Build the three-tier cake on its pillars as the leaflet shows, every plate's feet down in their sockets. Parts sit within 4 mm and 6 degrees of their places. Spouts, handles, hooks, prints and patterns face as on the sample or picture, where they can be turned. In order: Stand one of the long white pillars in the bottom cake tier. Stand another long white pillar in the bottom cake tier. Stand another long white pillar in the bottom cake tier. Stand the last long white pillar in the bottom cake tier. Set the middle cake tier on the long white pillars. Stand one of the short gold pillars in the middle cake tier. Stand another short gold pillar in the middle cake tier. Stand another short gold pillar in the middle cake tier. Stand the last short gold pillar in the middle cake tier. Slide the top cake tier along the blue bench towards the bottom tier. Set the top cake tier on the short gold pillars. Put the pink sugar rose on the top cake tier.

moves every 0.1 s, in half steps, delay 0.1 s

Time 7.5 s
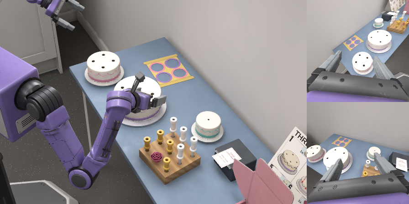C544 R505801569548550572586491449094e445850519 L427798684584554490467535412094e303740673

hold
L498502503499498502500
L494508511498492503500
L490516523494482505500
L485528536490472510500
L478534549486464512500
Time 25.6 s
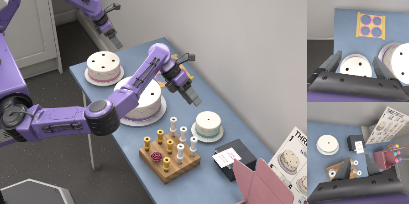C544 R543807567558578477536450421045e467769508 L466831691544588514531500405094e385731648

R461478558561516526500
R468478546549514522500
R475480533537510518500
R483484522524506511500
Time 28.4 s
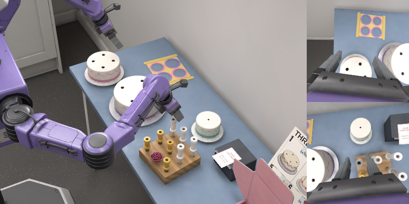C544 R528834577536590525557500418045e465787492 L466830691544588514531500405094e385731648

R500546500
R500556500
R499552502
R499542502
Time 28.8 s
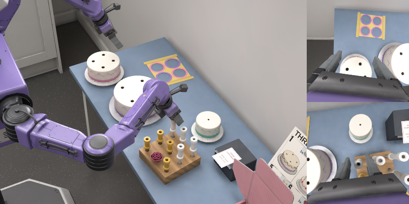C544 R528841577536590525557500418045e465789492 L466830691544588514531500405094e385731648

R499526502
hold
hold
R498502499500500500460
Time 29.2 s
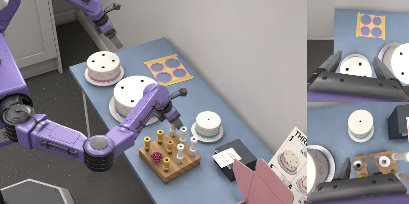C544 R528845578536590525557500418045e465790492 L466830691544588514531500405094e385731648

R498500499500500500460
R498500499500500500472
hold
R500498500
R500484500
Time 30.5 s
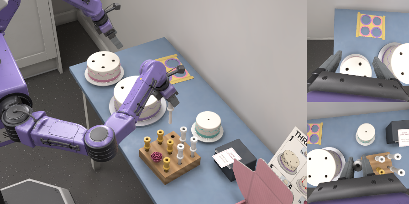C544 R524822586536590526558500419025e467783496 L466830691544588515531500405094e385731648

R436482637
R436486637500494500500
R435488639
R435486639500494500500
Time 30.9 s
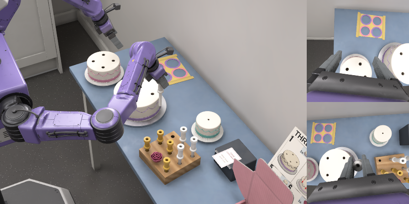C544 R515819607535590526560500420025e470779511 L466831691544588515531500405094e385731648

R435488639502494501500
R435488639502494501500
R436490634503494500500
R441492624e475500612
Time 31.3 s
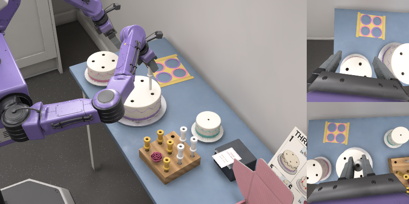C544 R504817629534590527563500422025e470777530 L466831691544588515531500405094e385731648

R450498605501496498500
R464510573
R480520543
R492520517
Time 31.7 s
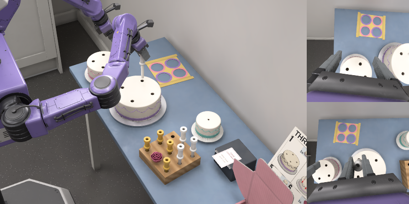C544 R497817646534590528564500423025e466777547 L466831691544588514531500405094e385731648

hold
hold
hold
hold
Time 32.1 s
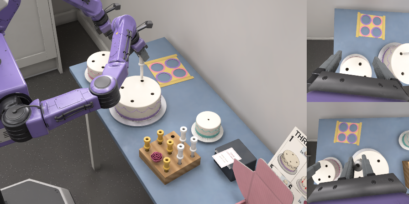C544 R496819647534590529564500424025e466778548 L466830691544588514531500405094e385731648

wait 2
R500510500
R500520500
R500530500
R500536500
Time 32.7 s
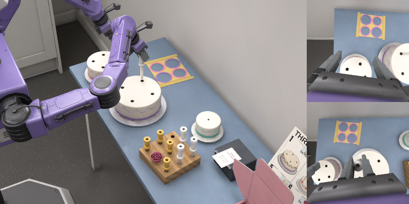C544 R496820647534590529565500424025e466778548 L466830691544588514531500405094e385731648

R500546500
R500554500
R498566499
R500576500
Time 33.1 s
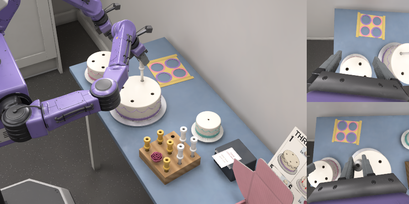C544 R496825647534589529565500424025e466781548 L466830691545588515531500405094e385731648

R500580500
R500580500
R499576502
R497566500
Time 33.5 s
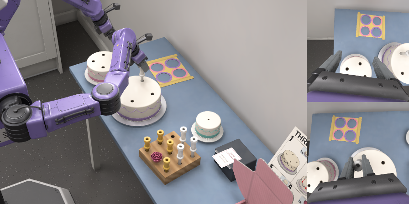C544 R497835647534589529564500424025e467786548 L466830691545588515531500405094e385731648

R497548500
hold
hold
hold
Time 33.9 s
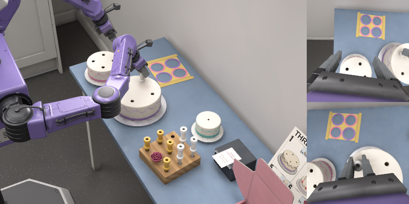C544 R497842647534589529564500423025e467789548 L466830691544588514531500405094e385731648

hold
R497516500
R496518502
hold
hold
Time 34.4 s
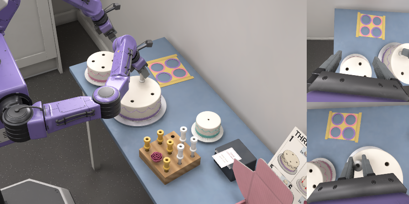C544 R497842647534589529564500423026e467790548 L466830691544588515531500405094e385731648

hold
hold
R499510502
hold
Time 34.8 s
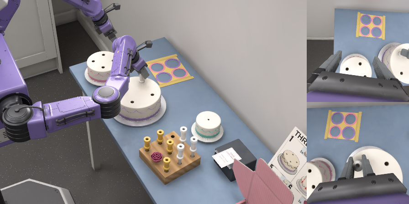C544 R496843647534590528564500423025e467790548 L466830691544588515531500405094e385731648

R499508502502498501520
hold
R500500500
R501486498500500500500
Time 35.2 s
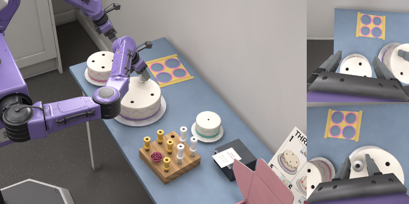C544 R496844647534590529565500424045e467790548 L466831691544588514531500405094e385731648

R500474497
R500464500
R501444498
R504420495
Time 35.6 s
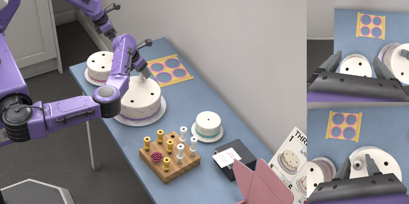C544 R496840647534590529565500424045e467789548 L466830691544588514531500405094e385731648

R511414476500502500500
R524428448500504500500
R540456417499506502500
R555484391499508502500
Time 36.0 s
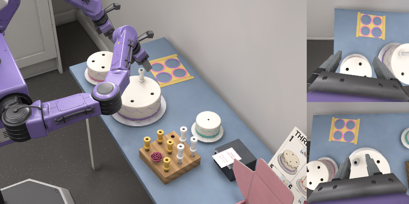C544 R498828643534590529564500423045e468782545 L466830691544588514531500405094e385731648

R564504376499508502500e521508390
R566512370499510502500e516516386
R566514367499510502500
R566514367499510502500
